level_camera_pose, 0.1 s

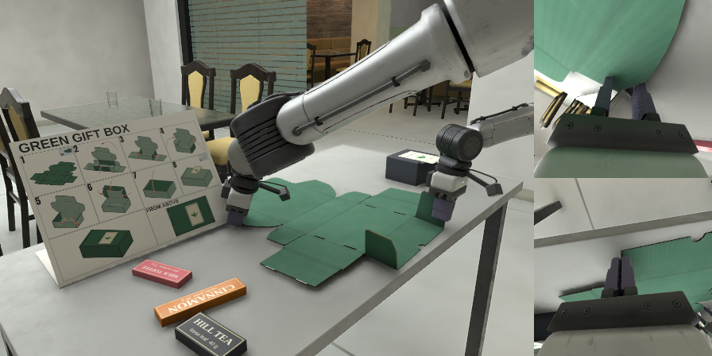R 400 420 905, -12 99 -1, -67 -9 -73, 2. L -90 434 959, -25 91 33, -17 29 -94, 32. Base. Camera 458, -1 33 94, 100 3 0
R600605476488599499433491427002 L478608490475591533483529406032 B500500500

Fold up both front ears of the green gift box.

R600605476488599498433491427003 L478610490478591535496535406022
